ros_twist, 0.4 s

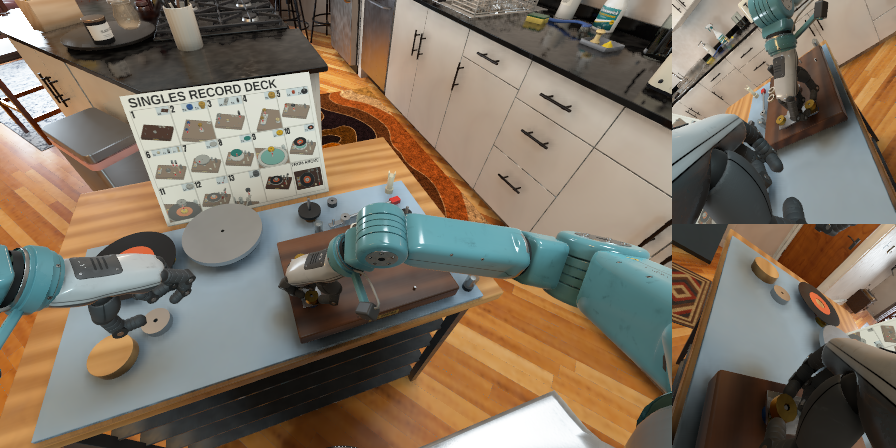R 401 -61 61, 0 -1 -100, 53 85 -1, 13, tips 17 26 107, 18 66 108, 6 43 69. L 387 151 174, 1 0 -100, -42 91 0, 19, tips 17 -23 106, 17 -70 108, 6 -44 74. Base. Head -18 49. Camera 143 -24 560, 63 -20 -75, -30 -95 0

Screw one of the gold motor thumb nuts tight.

right_twist: {linear: {x: 0.000, y: 0.003, z: -0.002}, angular: {x: 0.01, y: 0.02, z: 1.76}}
right_gripper: {position: 0.018}
right_thumb: {thumb_x: -0.002, thumb_y: -0.004, thumb_z: -0.002}
right_index: {index_x: 0.000, index_y: 0.006, index_z: 0.000}
right_middle: {middle_x: 0.000, middle_y: 0.000, middle_z: 0.010}
left_twist: {linear: {x: 0.000, y: 0.000, z: 0.000}, angular: {x: 0.00, y: 0.00, z: 0.00}}
left_gripper: {position: 0.019}
left_thumb: {thumb_x: 0.000, thumb_y: 0.000, thumb_z: 0.000}
left_index: {index_x: 0.000, index_y: 0.000, index_z: 0.000}
left_middle: {middle_x: 0.000, middle_y: 0.000, middle_z: 0.000}
cmd_vel: {linear: {x: 0.000, y: 0.000}, angular: {z: 0.000}}
head: {pan: 0.00, tilt: 0.00}
